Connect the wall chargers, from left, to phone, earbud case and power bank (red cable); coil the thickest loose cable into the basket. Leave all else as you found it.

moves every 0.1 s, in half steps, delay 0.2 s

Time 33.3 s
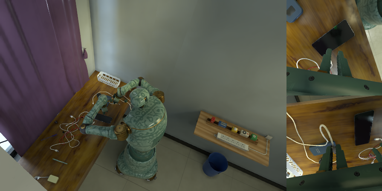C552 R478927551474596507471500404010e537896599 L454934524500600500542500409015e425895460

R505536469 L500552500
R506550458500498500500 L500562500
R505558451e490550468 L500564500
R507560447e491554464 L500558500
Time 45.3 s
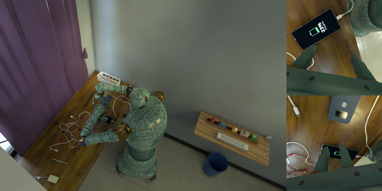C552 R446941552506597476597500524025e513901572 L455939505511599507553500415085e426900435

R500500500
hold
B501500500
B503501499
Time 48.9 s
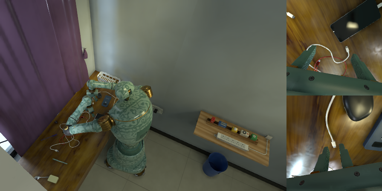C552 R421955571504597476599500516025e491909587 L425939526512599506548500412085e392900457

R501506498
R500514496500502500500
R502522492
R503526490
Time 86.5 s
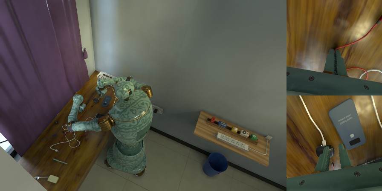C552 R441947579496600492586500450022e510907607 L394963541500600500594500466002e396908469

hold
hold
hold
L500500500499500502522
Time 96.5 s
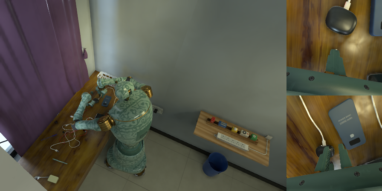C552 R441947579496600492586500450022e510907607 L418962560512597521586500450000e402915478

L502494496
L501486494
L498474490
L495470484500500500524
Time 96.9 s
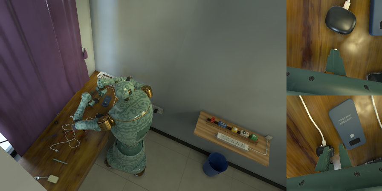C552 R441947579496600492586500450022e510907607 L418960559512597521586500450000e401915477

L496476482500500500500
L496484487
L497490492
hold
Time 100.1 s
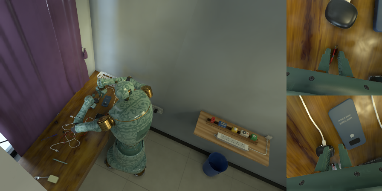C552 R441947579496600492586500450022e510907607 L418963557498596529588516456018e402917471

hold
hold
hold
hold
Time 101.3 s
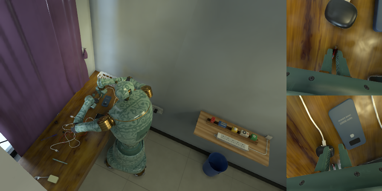C552 R441947579496600492586500450022e510907607 L418963557498596529588516455010e402917471

L498502499500500500497
hold
hold
hold
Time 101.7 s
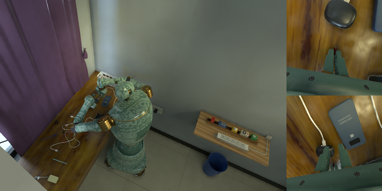C552 R441947579496600492586500450022e510907607 L418962556498596529588515455005e402917471

L498502499498500499500
L498502499497502496507
L498504499495502493500
L498504499494502490500
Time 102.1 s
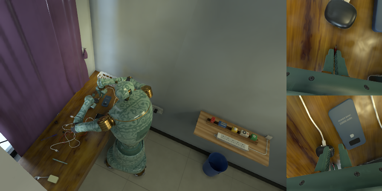C552 R441947579496600492586500450022e510907607 L418962556500596528588513455005e401917472

L497504501492504489500
L497504501492504489500
L497504501496502491500
L500504500496502494500
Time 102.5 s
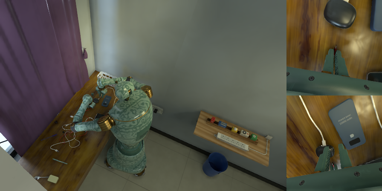C552 R441947579496600492586500450022e510907607 L418962557509597522588503452005e401916474

hold
hold
hold
L500506500
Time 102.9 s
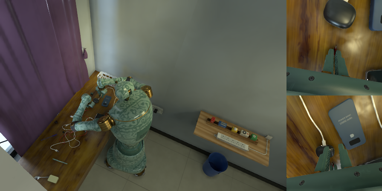C552 R441947579496600492586500450022e510907607 L418962557512597521587500451005e401915474

L500510500
L498512499
L500500500500500500507
hold
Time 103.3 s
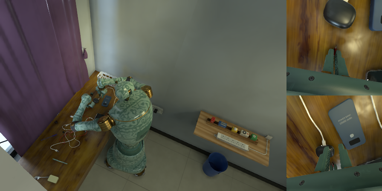C552 R441947579496600492586500450022e510907607 L418963557512597521587500451005e401915474

hold
hold
hold
hold
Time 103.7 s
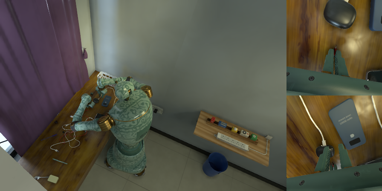C552 R441947579496600492586500450022e510907607 L418962557512597521587500451005e401915474

L500500500500500500490
hold
hold
hold
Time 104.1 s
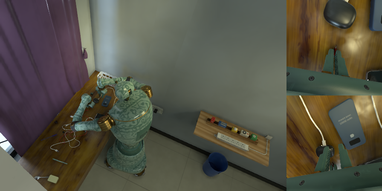C552 R441947579496600492586500450022e510907607 L418962557512597521587500451005e401915474

hold
L501500498499500502515
hold
L500498500500500500500
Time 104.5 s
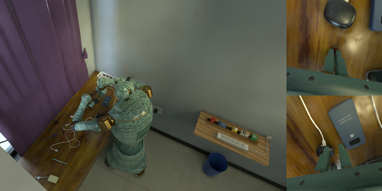C552 R441947579496600492586500450022e510907607 L418963557511597521587500451020e401915474

hold
hold
hold
L498494495
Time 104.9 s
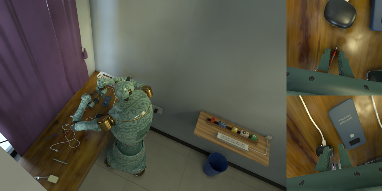C552 R441947579496600492586500450022e510907607 L418962557512597521587500451020e401915474

L493486492
L482480486
L475480483
L474484484
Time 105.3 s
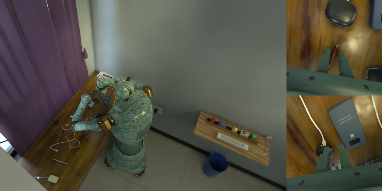C552 R441947579496600492586500450022e510907607 L416960555511597521587500451020e399914473

L480488490
L489494495
hold
hold
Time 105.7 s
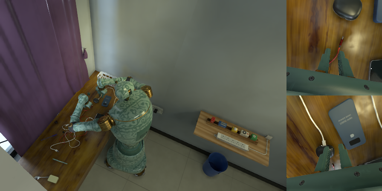C552 R441947579496600492586500450022e510907607 L412958553511597521587500451020e398911470

hold
hold
L500504500
L500510500
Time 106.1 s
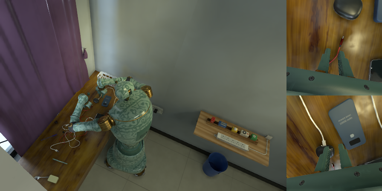C552 R441947579496600492586500450022e510907607 L412958553511597521587500451020e398912470

L501514498
L501512498
L500506500
hold
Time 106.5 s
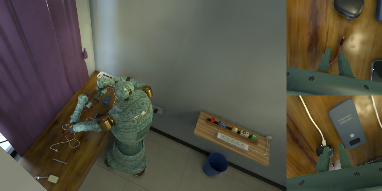C552 R441947579496600492586500450022e510907607 L412961553512597521587500451020e398913470

hold
hold
L501500498
L501504498
L500506500
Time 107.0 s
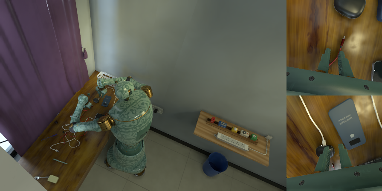C552 R441947579496600492586500450022e510907607 L412961553512597521587500451020e399913470

L500506500
L500506500
L501506498
L503506499
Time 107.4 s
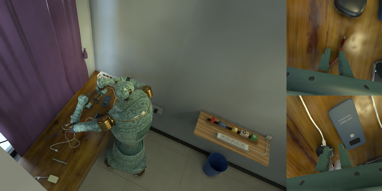C552 R441947579496600492586500450022e510907607 L411962553512597521587500451020e399914470

L502506501
L500498500
L501498498
hold
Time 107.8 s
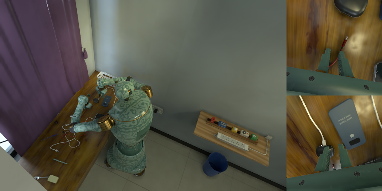C552 R441947579496600492586500450022e510907607 L411963553511597521587500451019e399914470

hold
hold
hold
hold
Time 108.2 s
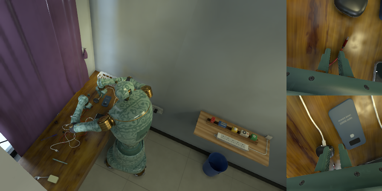C552 R441947579496600492586500450022e510907607 L412963553511597521587500451019e399914470

L500500500
L499502502
L499502502
L497502501
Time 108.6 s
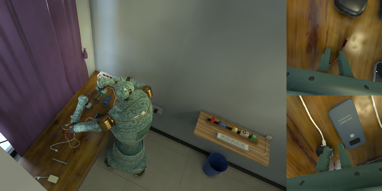C552 R441947579496600492586500450022e510907607 L411963553512597521587500451020e399914470

L496502503
hold
L497502501
hold
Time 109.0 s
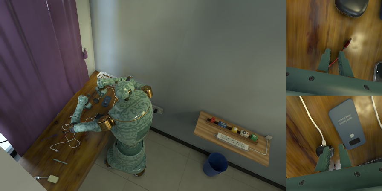C552 R441947579496600492586500450022e510907607 L411963553512597520587500451020e399914470

hold
hold
hold
L497502501
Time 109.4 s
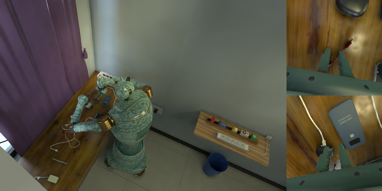C552 R441947579496600492586500450022e510907607 L411963553512597521587500451020e399914470

L495504502
L495502502
L495502502
hold
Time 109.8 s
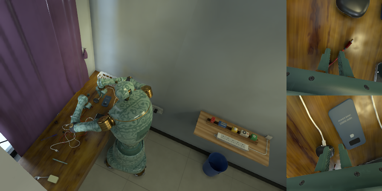C552 R441947579496600492586500450022e510907607 L411963553512597521587500451020e399914470

hold
hold
hold
hold
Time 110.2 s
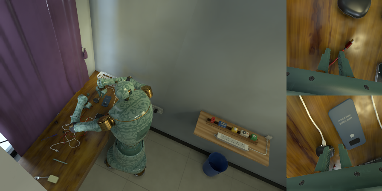C552 R441947579496600492586500450022e510907607 L410963554512597521587500451020e399914471

hold
hold
L500494500
L503486499
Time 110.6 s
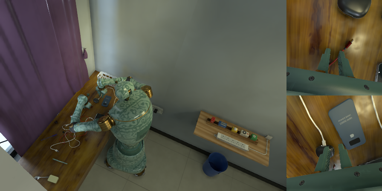C552 R441947579496600492586500450022e510907607 L410963554512597521587500451020e399914470

L512478499
L520472497
L522476496
L520484497
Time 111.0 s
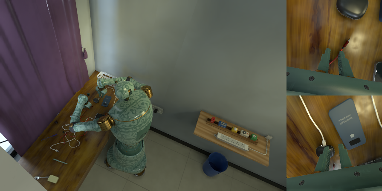C552 R441947579496600492586500450022e510907607 L412959553512597521587500451020e398912471

L513492497
L505496498
hold
hold
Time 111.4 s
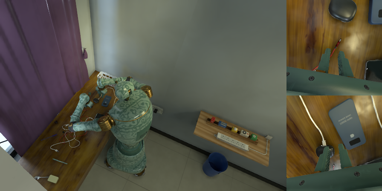C552 R441947579496600492586500450022e510907607 L415956553511597521587500451020e398911471

hold
hold
L505500503500502500480
L508500506500504500500
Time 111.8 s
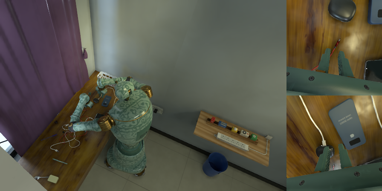C552 R441947579496600492586500450022e510907607 L415956553511597521587500451020e398911471

L511500510500508500500
L514500512502510501500
L516502513502510501500
L517502511500510500500
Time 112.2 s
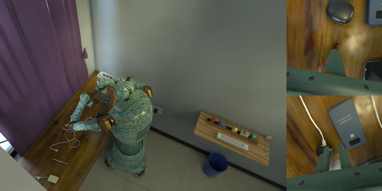C552 R441947579496600492586500450022e510907607 L417957555512597520585500447000e398912473

L513506509500508500500
L508510506500506500500
L505512503
L502508501
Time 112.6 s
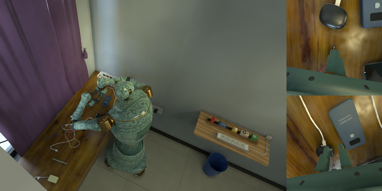C552 R441947579496600492586500450022e510907607 L420958557514597519581500441000e399913476

L501504498
hold
hold
L500500500
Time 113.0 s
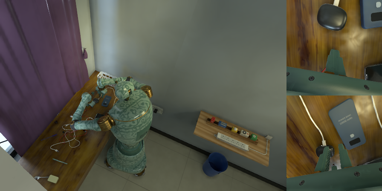C552 R441947579496600492586500450022e510907607 L420960557514597519581500441000e400913476

hold
L497500501
L496502503
L495504504
L495504504
L496502503
